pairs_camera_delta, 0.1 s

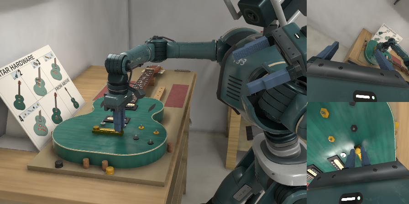R -110 78 1118, -1 92 39, -36 36 -86, 18. L 182 -64 674, -89 39 25, -3 -61 80, 110. Base. Camera 616, 1 -92 -39

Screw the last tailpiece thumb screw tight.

R: position x=+0 y=+0 z=-1 rotation rx=-0.6 ry=+25.4 rz=+10.6 grip=-8 | L: position x=+0 y=+0 z=-1 | base forward=+0 left=+0 turn_left=+0.0
